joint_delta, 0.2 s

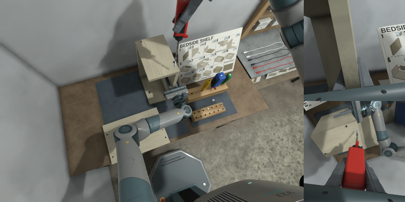R joints 90 21 -55 77 100 -101 -3, 665 -32 1421, -5 48 -88, -90 37 25, 42. L joints 48 7 -99 81 -42 -85 -72, 707 -51 1030, 100 0 0, 0 -100 0, 18. Torso joints 928. Base. Camera 292 183 1810, 33 -11 -94, -31 -95 0

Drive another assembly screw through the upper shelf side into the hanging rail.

R551419456365422530491490 L500501500501500503502482 T501
